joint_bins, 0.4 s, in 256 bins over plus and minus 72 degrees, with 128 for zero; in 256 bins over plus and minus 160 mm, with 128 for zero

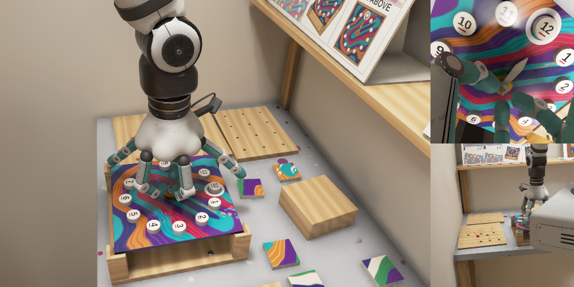R joints 45 30 126 0 25 121, 349 -294 87, 0 0 -100, -97 -24 0, 20, tips 0 -18 132, 113 -36 129, 11 14 133, -11 15 133, -110 -36 131. Torso joints 787. Base. Camera -54 -497 510, 77 25 -59, 35 -94 5

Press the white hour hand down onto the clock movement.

128 128 128 128 128 128 15 128 132 128 128 128 128 126 125 128 131 125 128 128 128 129 128 128 128 128
